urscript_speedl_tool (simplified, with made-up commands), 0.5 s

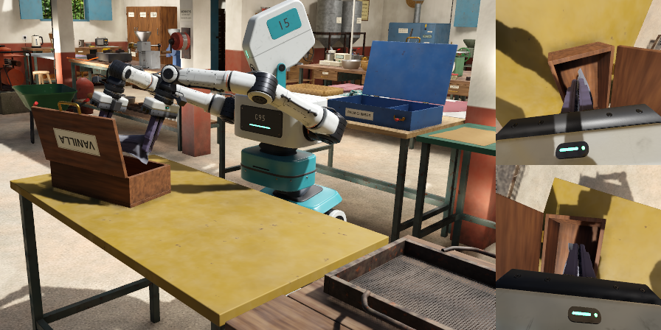R -530 418 1830, -34 94 -6, 53 25 81, 4. L -329 416 1700, -34 94 -7, -53 -25 -81, 5. Base. Camera 1379, 0 27 96, 100 -2 0

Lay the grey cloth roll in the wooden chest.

right: speedl(in_tool([0.007, 0.000, 0.002, 0.01, 0.00, 0.00]), a=5)
right: rq_move(255)
left: speedl(in_tool([-0.006, -0.001, 0.001, 0.00, -0.01, -0.01]), a=5)
left: rq_move(255)
set_base([0.000, 0.000, 0.000])
